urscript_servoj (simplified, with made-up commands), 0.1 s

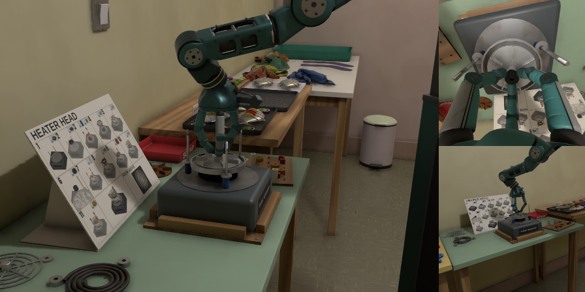R joints 24 51 25 -19 -112 -30, 499 -218 161, 0 0 -100, 100 8 0, 22, tips 0 -19 152, 16 9 152, -17 10 152. Torso joints 839. Base. Camera 1060 747 517, -48 -82 -30, -87 50 1
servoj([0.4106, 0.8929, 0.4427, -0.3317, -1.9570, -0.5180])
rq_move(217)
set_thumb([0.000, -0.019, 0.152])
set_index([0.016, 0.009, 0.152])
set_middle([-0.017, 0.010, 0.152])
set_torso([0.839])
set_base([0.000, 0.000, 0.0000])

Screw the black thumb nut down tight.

servoj([0.4082, 0.8834, 0.4633, -0.3424, -1.9627, -0.5367])
rq_move(241)
set_middle([-0.017, 0.009, 0.152])
set_base([0.000, 0.000, -0.0004])
